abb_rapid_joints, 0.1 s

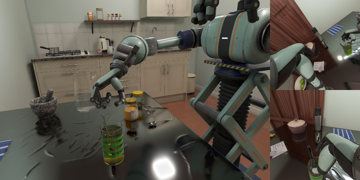R joints 83 5 -84 65 -117 46 -107, 680 152 187, -5 55 -83, 100 9 -1, 13, tips 17 27 107, 17 67 108, 6 43 74, -10 41 66. L joints 101 68 -59 106 82 -99 34, 501 376 426, 0 1 -100, -100 0 0, 96, tips 15 12 123, 21 -106 124, 4 -106 125, -13 -107 122. Torso joints 342. Camera 749 623 400, -29 -91 -31, -95 31 -3
T_ROB_R: MoveAbsJ [83.2,5.5,-83.9,65.0,-117.1,46.4,-107.3], vmax, fine, tool0;
T_ROB_R: g_MoveTo 13.2;
T_ROB_R: Set_thumb [17.0,27.0,106.8];
T_ROB_R: Set_index [17.2,67.2,108.0];
T_ROB_R: Set_middle [6.3,43.2,74.1];
T_ROB_R: Set_ring [-10.1,40.6,65.8];
T_ROB_L: MoveAbsJ [101.0,68.4,-58.9,105.6,82.2,-98.6,33.9], vmax, fine, tool0;
T_ROB_L: g_MoveTo 96.0;
T_ROB_L: Set_thumb [15.1,12.0,123.1];
T_ROB_L: Set_index [21.1,-105.7,124.2];
T_ROB_L: Set_middle [4.0,-106.2,125.3];
T_ROB_L: Set_ring [-12.5,-106.9,121.5];
Set_torso [341.5];

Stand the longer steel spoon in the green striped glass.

T_ROB_R: MoveAbsJ [85.8,7.9,-82.4,67.2,-114.1,49.0,-109.0], vmax, fine, tool0;
T_ROB_R: g_MoveTo 21.5;
T_ROB_R: Set_thumb [16.1,20.1,107.3];
T_ROB_R: Set_index [16.2,73.1,108.0];
T_ROB_R: Set_ring [-10.1,40.8,65.2];
